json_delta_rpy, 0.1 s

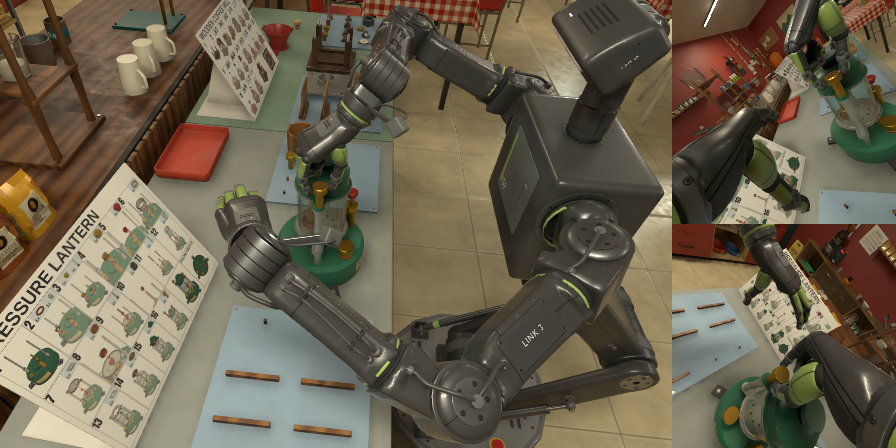R 469 76 272, 2 -1 -100, 90 43 2, 16, tips 16 25 124, 15 66 125, 6 45 69, -10 42 62, -22 41 56. L 563 188 244, 13 -35 -93, -36 85 -38, 96, tips 15 24 116, 21 -118 117, 4 -118 118, -12 -119 114, -28 -114 95. Base. Camera 411 702 808, 3 -71 -71, -99 -9 5

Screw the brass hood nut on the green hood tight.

{"right": {"grip": 0.20, "thumb": {"thumb_x": -4.6, "thumb_y": 0.9, "thumb_z": 0.0}, "index": {"index_x": 4.8, "index_y": -0.7, "index_z": 0.0}}}
